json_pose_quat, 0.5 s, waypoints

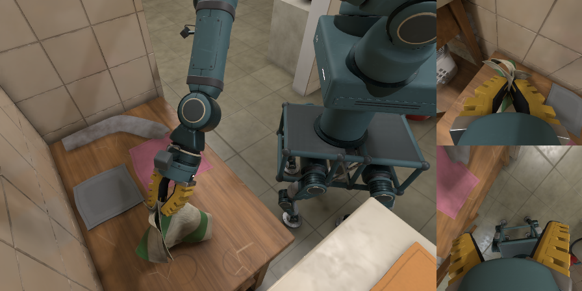R 518 20 757, 0 0 -100, 0 -100 0, 87. L 525 543 772, 29 69 -66, 92 -39 0, 2. Camera 367 764 1231, 12 -64 -76, -99 -16 -3
{"right": {"position": [0.518, 0.020, 0.757], "rotation": [0.000, -1.000, 0.000, 0.000], "gripper": 0.087}, "left": {"position": [0.525, 0.543, 0.772], "rotation": [0.228, -0.760, -0.502, -0.344], "gripper": 0.002}}

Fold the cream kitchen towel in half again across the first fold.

{"right": {"position": [0.517, 0.021, 0.757]}, "left": {"position": [0.525, 0.543, 0.773], "gripper": 0.001}}
